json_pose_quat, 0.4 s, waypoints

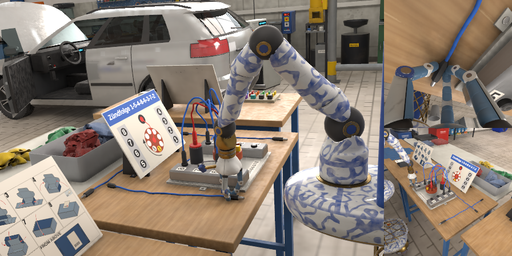R 428 1 835, 1 -8 -100, -1 -100 8, 10, tips 0 -29 145, 5 -1 146, -5 0 146. Base. Camera -21 1236 1496, 40 -87 -30, -91 -39 -9
{"arm": {"position": [0.428, 0.001, 0.835], "rotation": [0.042, 0.999, -0.003, 0.004], "gripper": 0.010, "thumb": [0.000, -0.029, 0.145], "index": [0.005, -0.001, 0.146], "middle": [-0.005, 0.000, 0.146]}, "base": [0.000, 0.000, 0.000]}

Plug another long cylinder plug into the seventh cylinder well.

{"arm": {"position": [0.421, 0.020, 0.859], "rotation": [0.046, 0.999, 0.019, -0.006], "gripper": 0.030, "thumb": [0.000, -0.006, 0.135], "index": [-0.027, -0.016, 0.117], "middle": [0.027, -0.016, 0.117]}}
